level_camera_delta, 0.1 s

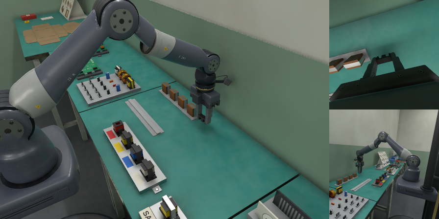R 121 572 749, 0 100 -4, 54 -3 -84, 41. Base. Camera 618, -3 58 82, 100 5 0

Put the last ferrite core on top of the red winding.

R448489498496501502491 B500500500
